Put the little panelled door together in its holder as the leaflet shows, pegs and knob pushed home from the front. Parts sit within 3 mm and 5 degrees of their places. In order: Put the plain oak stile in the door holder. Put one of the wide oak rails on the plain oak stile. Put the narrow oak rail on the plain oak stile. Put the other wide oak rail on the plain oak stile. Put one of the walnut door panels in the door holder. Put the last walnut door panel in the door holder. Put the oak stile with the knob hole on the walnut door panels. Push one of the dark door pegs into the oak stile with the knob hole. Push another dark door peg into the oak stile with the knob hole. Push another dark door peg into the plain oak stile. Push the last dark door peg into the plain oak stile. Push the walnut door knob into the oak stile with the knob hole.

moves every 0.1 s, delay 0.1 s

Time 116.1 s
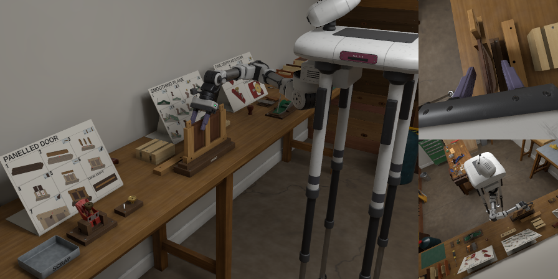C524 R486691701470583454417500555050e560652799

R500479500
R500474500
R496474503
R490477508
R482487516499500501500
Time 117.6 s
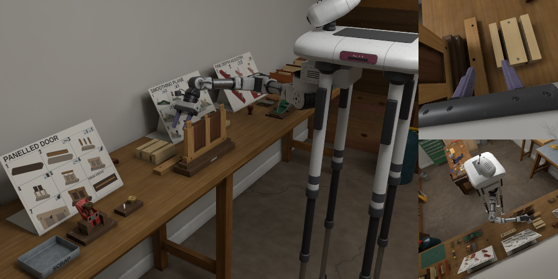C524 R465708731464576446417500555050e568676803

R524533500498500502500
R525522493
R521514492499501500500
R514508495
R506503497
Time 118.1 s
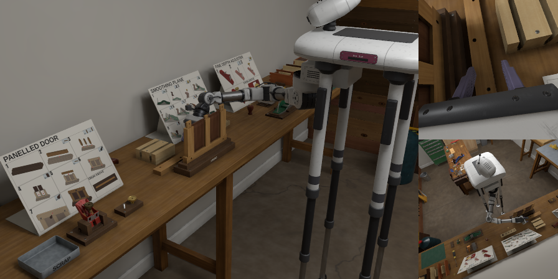C524 R476722730462573444417500556050e579684806

hold
R500500500500499500500
hold
hold
R497508494500500500512
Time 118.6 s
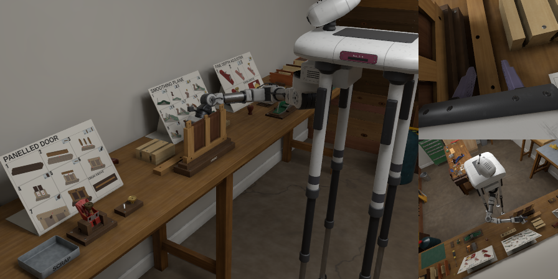C524 R477722730462573443417500555050e579685806

R495515489500499500500
R495518489
R496516492
R496515493
R497519493
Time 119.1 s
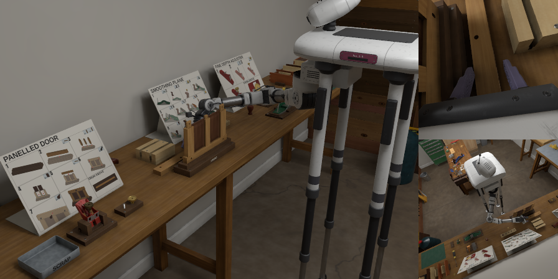C524 R475728726462572442416500555062e575688804

R497520494
hold
hold
hold
R497511495
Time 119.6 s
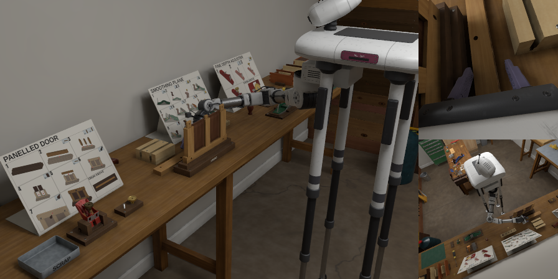C524 R475728725464572440416502554062e575689803

R497503495
R496493496
R498484498
R500479500
R500484501
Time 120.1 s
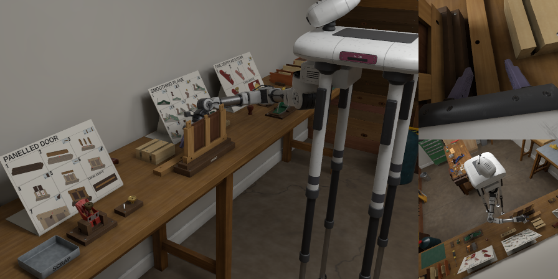C524 R474724723463573442416500554062e573684804

R500493500
R500498500
hold
hold
R501509501
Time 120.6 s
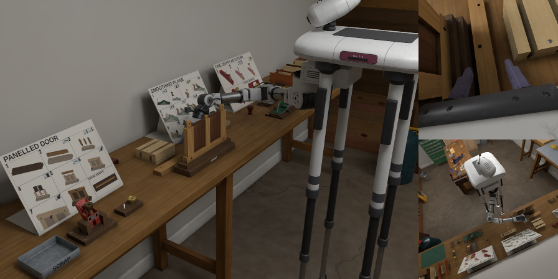C524 R474721724463573443416500554062e573683804

R503519501
R503522500
R501519498
R499517497
R499515496
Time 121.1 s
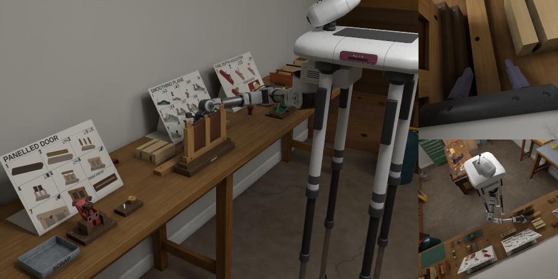C524 R475730723463573443416500554062e575688803

R499509497
Re499505498
hold
hold
R500500500500500500460
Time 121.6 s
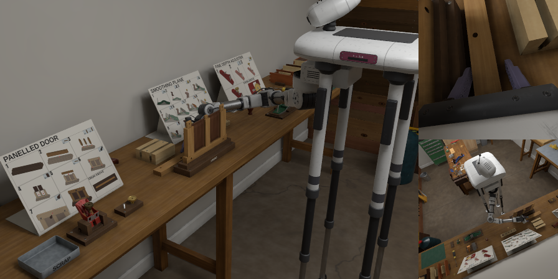C524 R474733722463573443416500554062e574690802

R500500500500500500460
R500500500500500500460
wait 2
R500500500500500500460
R500500500500500500490
R500500500500500500490
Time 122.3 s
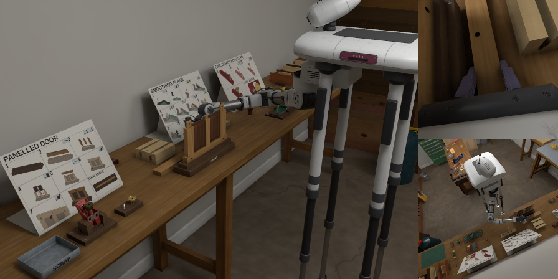C524 R474733722463573443416500554045e574690802

R500498500500500500490
R500489501
R501478502
R503473506498501499500
R505472513496502498500
R509472523492504496500
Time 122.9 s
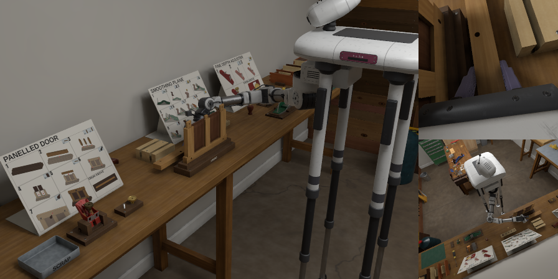C524 R476722725464573442417503555045e576685804

R513473533488507493500
R516473540483510491500
R517472543480513489500
R518472543478515488500
R519474541476516488500
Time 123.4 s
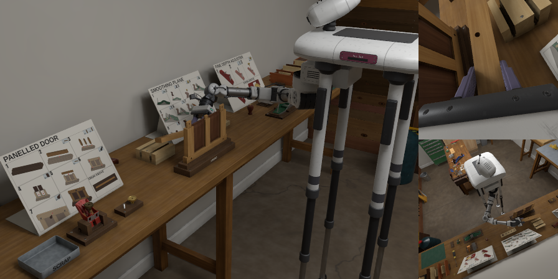C524 R484708747463560429433536565045e592688808

R521477537475517489500
R524480534476518490500
R526483531476518491500
R528486529476519492500
R530489527476519493500
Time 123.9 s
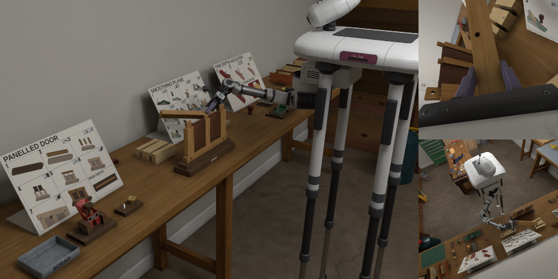C524 R496697765446534423466575557045e616697806

R532491525476519493500
R535493523476520494500
R537495522477520495500
R540496523478520496500
R543497523478520497500
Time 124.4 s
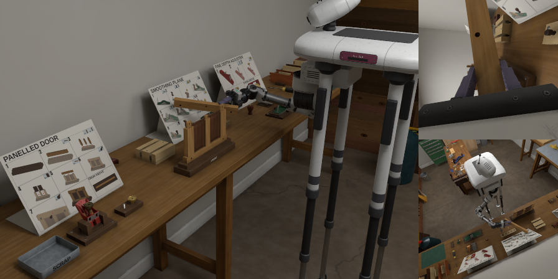C524 R515694779422511439493596526045e646708791

R542498522480518498500
R538499519484514499500
R530500515489510499500
R521499510493506499500
R511499505497503500500
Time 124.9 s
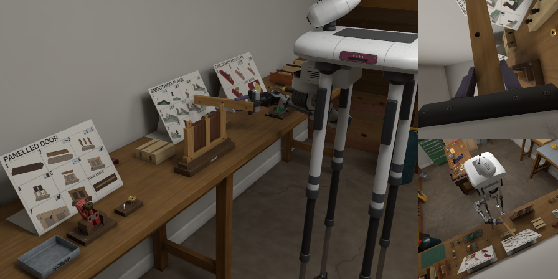C524 R533693788409501459501600500045e666711772

hold
hold
hold
B494498500
B483494500
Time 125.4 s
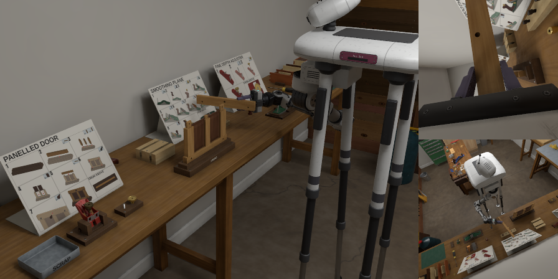C524 R534693788409501460501600499045e667711771

B471490500
B460487500
R501499500501500501500 B451484500
B445482500
B441481500
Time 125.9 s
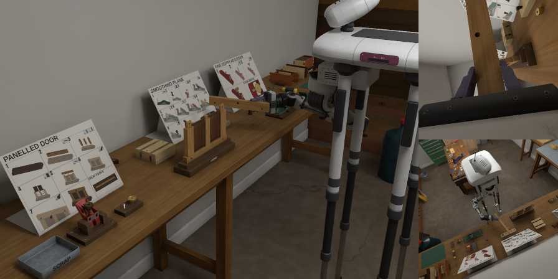C524 R557693782409500459500600500045e690711765

B439480500
B440480500
B444482500
B451484500
B459486500
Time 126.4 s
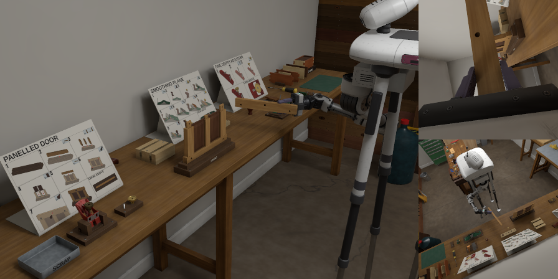C524 R589693774409500460500600500045e721711756

B469489500
B479493500
hold
hold
hold
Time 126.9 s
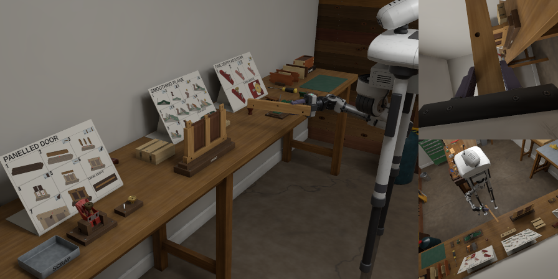C524 R599693771409500459500600500045e731711754

hold
hold
hold
hold
R491501505
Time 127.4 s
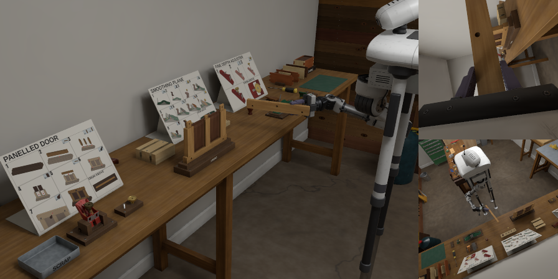C524 R599693771409500459500600500045e731711754

R483505511
R479518513
R480531513
R484542510
R487547507
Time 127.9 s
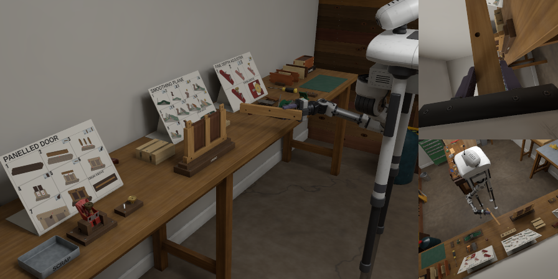C524 R589706777409500459500600500045e722717758

R490545506
R492540505
R494530504
R496520503
R498510501
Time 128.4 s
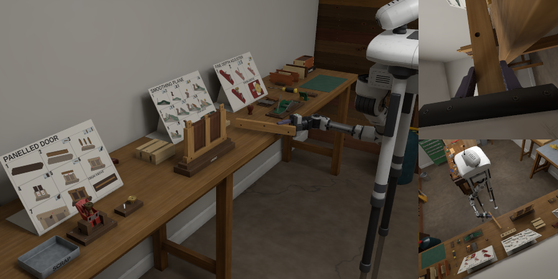C524 R585725780409500459500600500045e715724755

hold
hold
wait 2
R500501500
R500503501499500501500
R500504501
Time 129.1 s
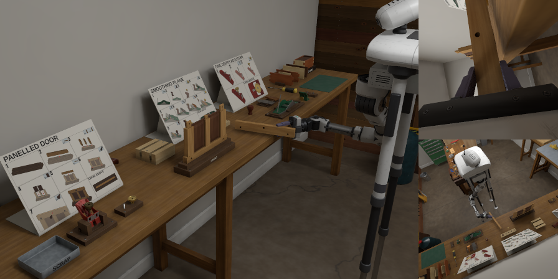C524 R584726780409500459500600500045e715725755

R500504500499500501500
R500504500
R500504500
R500504500500500500500
R500505500
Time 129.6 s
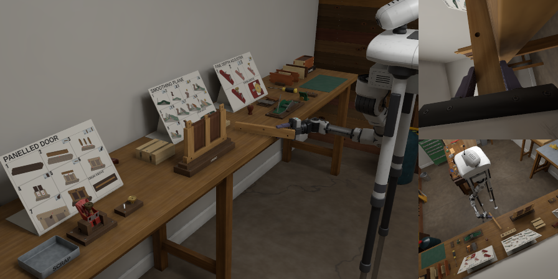C524 R584728780409499460499600499045e714726754

R500506500
R500500500500500500500
R500500500500500499500
hold
hold
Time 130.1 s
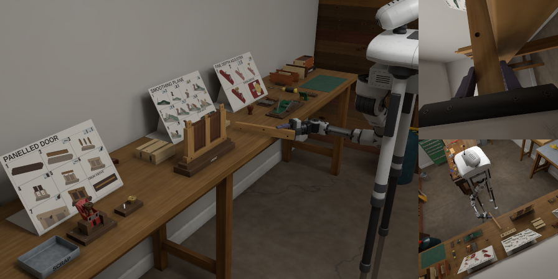C524 R584728780409498460499600499045e714726754

hold
hold
R500500500499500499527
hold
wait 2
R500500500500500499500
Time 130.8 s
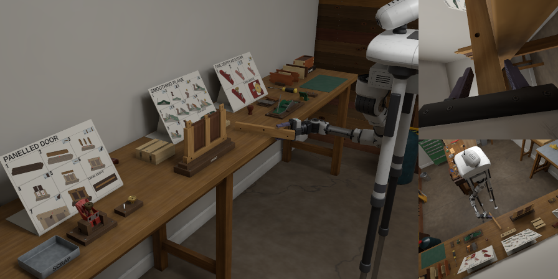C524 R584728780409499460499600498072e714726754

hold
R502500501
R510500505
R520499508
R525496510
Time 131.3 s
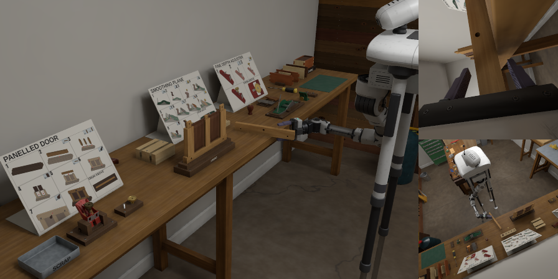C524 R589728782408499460500600498072e716725753

R523491510503500499500
R514482508510499495500
R505474505517499491500
R498469502522499489500
R494469501526499488500
